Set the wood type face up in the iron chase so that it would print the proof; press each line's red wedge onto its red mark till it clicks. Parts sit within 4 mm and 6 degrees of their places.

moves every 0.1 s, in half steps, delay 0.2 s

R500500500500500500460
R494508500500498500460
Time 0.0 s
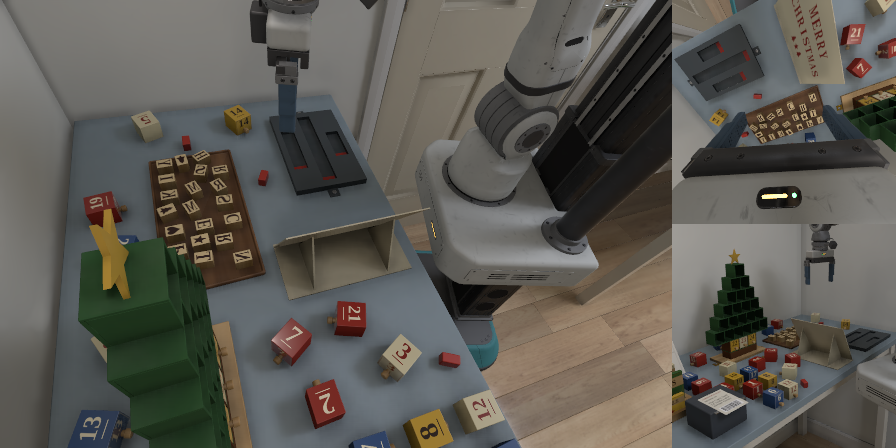C553 R489580367500600500503500400110e575500392

R484520499500494500460
R466542500500486500460
R448566501500476500460
R430588500500470500460
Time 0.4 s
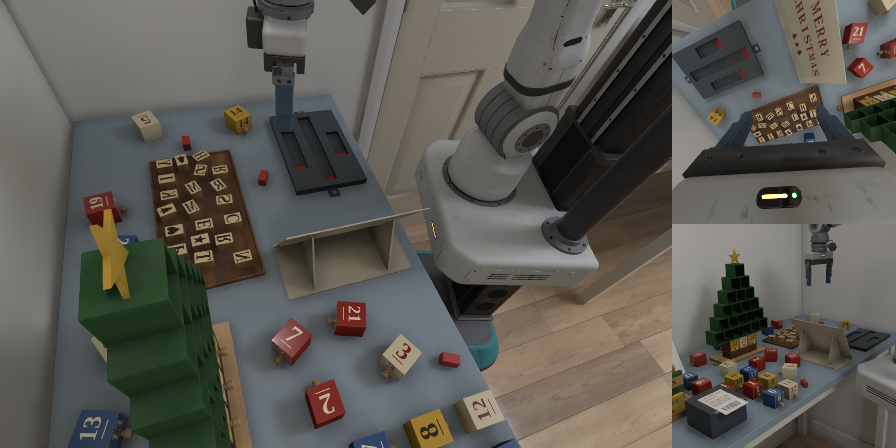C553 R485584367500600500507500400083e571501391

R420600500500466500464
R416606501500464500500
R414608501500462502500
R414606501500462502500
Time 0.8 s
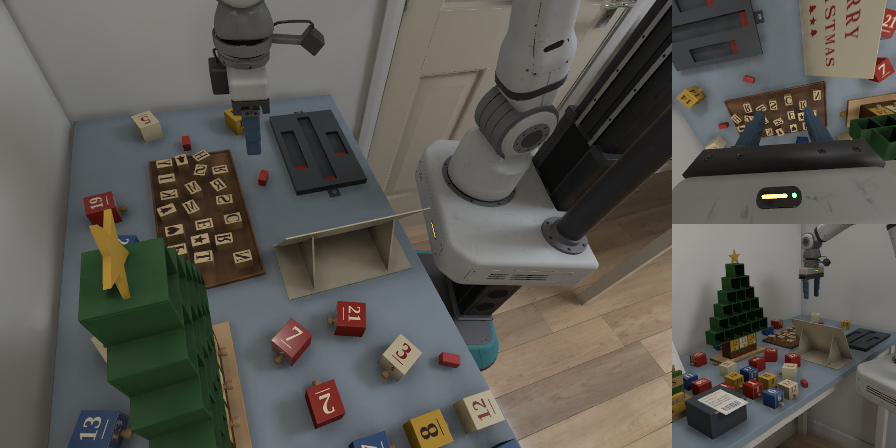C553 R470603367501600500530500405047e552507387

R414606501500464502500
R418602501500468502500
R424596500500472502500
R440574499500480502500
